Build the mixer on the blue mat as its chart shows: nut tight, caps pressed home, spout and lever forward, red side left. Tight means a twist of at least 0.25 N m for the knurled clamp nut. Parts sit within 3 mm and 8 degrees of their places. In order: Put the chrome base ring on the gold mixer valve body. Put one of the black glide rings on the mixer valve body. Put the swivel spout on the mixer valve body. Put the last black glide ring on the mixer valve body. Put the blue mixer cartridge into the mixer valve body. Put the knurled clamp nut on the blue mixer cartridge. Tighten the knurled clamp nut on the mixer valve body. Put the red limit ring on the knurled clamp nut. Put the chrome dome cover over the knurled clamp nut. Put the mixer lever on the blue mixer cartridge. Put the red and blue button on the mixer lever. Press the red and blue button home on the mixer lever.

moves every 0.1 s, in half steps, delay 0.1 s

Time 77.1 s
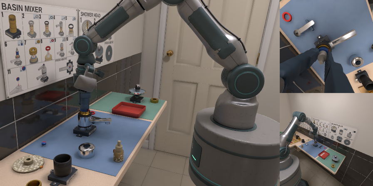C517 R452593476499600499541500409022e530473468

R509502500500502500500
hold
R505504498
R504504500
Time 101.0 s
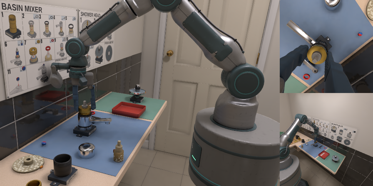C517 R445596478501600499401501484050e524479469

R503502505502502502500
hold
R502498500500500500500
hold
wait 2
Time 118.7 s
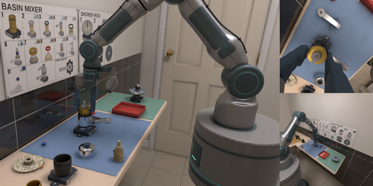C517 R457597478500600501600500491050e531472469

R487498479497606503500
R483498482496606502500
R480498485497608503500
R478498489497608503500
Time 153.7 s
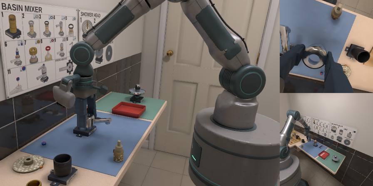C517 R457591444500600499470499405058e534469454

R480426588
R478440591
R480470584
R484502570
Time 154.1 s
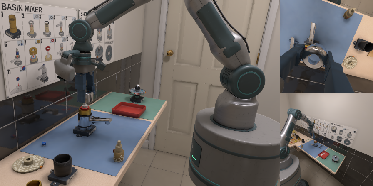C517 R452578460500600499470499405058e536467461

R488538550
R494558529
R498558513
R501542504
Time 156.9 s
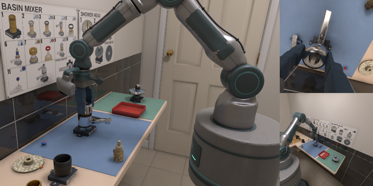C517 R449597472500600500470500405058e527476466

R504510499
R504510499
R504510499
R504514499
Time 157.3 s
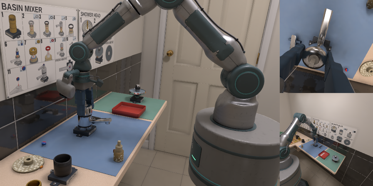C517 R449599472500600500470500405058e526477466

R504516499
R504516499
hold
hold
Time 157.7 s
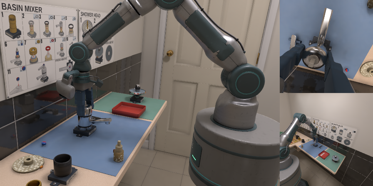C517 R449599472500600501470501405058e526477466

R506510498
R506506498498500501510
R506504498498500501509
hold
hold
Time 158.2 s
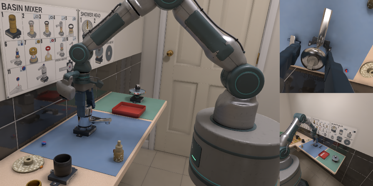C517 R450600471500600500470500405068e526477466

hold
R501490497
R499484496
R499462496
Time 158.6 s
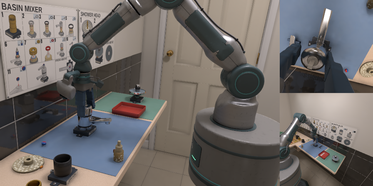C517 R450599471500600500470500405068e526477466

R501442497
R502420506
R499414517500500500495
R493432540
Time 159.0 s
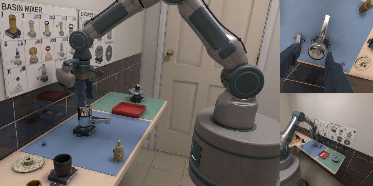C517 R449584472500600500470500405068e532471466

R488462562500500500478
R481502588
R479534601500500500490
R480564598
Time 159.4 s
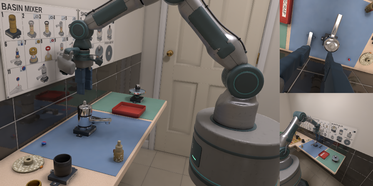C517 R445583489500600499470499405041e529475474

R483580587
R487590567
R490590549
R496574526503500501500
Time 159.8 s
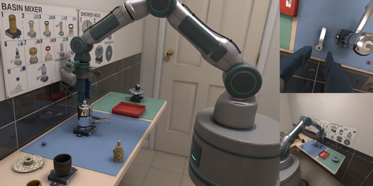C517 R442599503500600499470499405041e523484481

R499552511
R502524499
R501506497
R501498497
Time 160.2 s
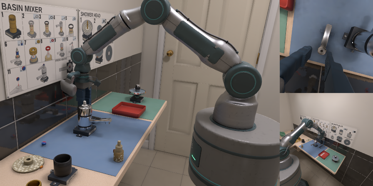C517 R441608506500600500470500405041e518491484

hold
R504500499
R503512497
R503526495
R503538495
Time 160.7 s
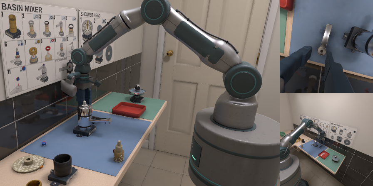C517 R442609506500600500470500405041e518491484

R501540497
R501532497
R502522499500500500492
R503512501
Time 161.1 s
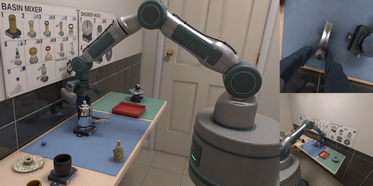C517 R442618505500600500470500405041e515496485

R504506505
hold
R504498501
hold
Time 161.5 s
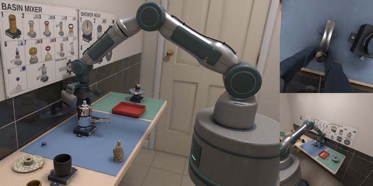C517 R442620506500600500470500405033e515497485

R502498499500500500485
hold
hold
hold
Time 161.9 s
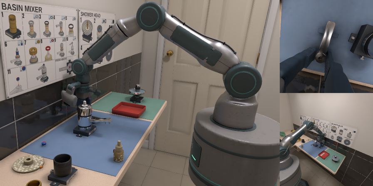C517 R442620506500600500470500405029e515497485

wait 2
R501486497
R501474497
R503454497
R504438492
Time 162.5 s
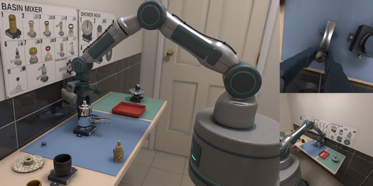C517 R442617506500600500470500405029e515496485

R504414480
R504398465
R506392446
R507398429
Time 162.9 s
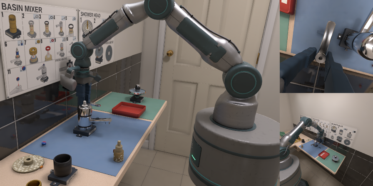C517 R442599501499600500470500405029e521486482

R507410416
R506422406
R508444403
R509466409
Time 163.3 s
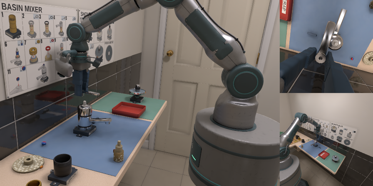C517 R444580481500600500470500405029e529474470

R507492433
R504510459
R503512482
hold
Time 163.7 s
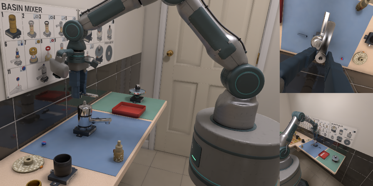C517 R444581471500600500470500405029e530473465

hold
R503496501500502500500
hold
hold
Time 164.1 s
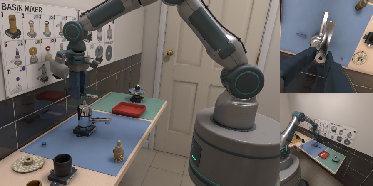C517 R444581471500600500469500405029e530473465

R518502509500498500500
R531508519
R534510523
R526508517500498500500
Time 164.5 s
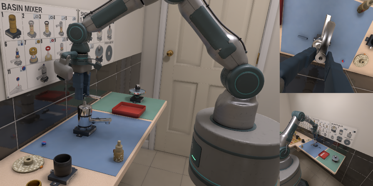C517 R448582473500600500470500405029e531472466

R514504510
R505500503
hold
hold
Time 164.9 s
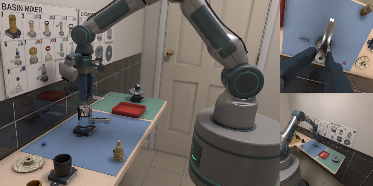C517 R450584475500600500471500404029e533471467

hold
R502500499
R502504499
R502508499
R502508499
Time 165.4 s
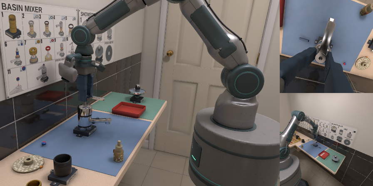C517 R450584475500600500471500404029e532471467

R502508501
R504508501
R504510499
R504508499
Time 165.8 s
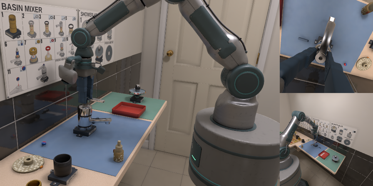C517 R450586475500600500471500404029e532472467

R504508499
R504508499
R504510499
R504514499
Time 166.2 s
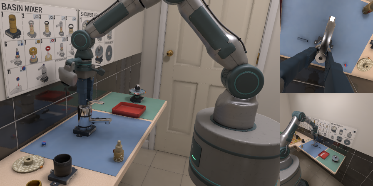C517 R450588475500600500471500404029e531472467

hold
hold
R504512501
hold
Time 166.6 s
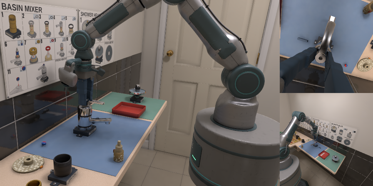C517 R450588475500600500471500404029e530473467

hold
R504506501
R504502501500500500510
hold
hold
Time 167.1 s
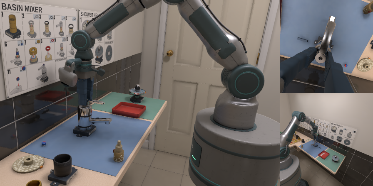C517 R450589475500600500471500404039e531472467

hold
hold
R501492498
R501484496
R500464494
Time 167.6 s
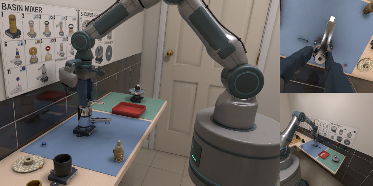C517 R450589475500600500471500404039e531472467

R498448494498500501500
R487442485494500502500
R473452473490500503493
R452480454485500505500
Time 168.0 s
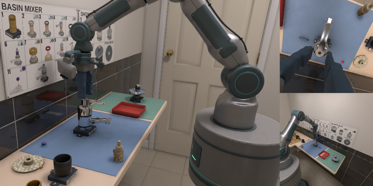C517 R448578472499600497471497404039e533470466

R438510442479500507486
R433538436475500506500
R431556435475500508500
R435570436476502509500
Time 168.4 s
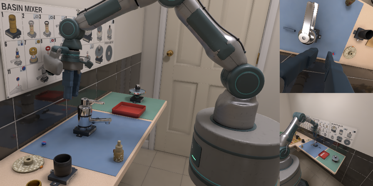C517 R435582460495598482471482406025e523480465

R439578442478502508500
R451582453481500507500
R463582463485500506500
R477566477
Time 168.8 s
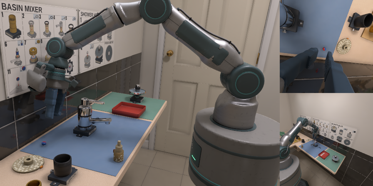C517 R423597450492595470472469409025e514492465

R489546490495502504500
R498522496
hold
hold
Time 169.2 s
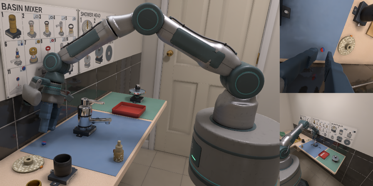C517 R420608447489593466472464411025e510499465

hold
R502512495
R500524489
R498534486
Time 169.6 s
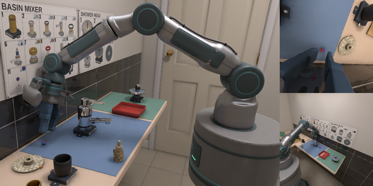C517 R420610446489593466472464411025e509501464

R497534484
R500530489
R501520497
R503514501
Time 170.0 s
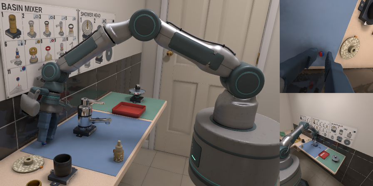C517 R419617443489593466472464411025e507505463

R503512501500500500494
R503508501
R503502501
hold
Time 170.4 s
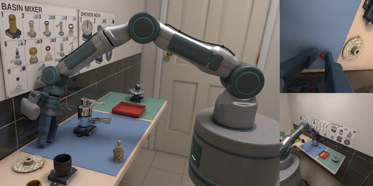C517 R419619444489593466472464411020e506507463

R502498499
R502498499500500500496
hold
hold
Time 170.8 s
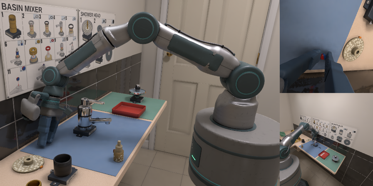C517 R419620443489593466472464411015e506507463

R503496501500500500495
hold
hold
hold
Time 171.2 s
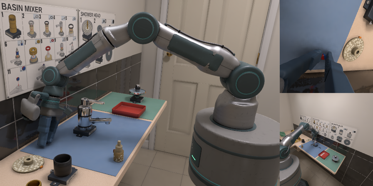C517 R419620444490593466472464411013e506507463

R502488499
R504476500501498502500
R512460501501492502500
R521450504500482500500
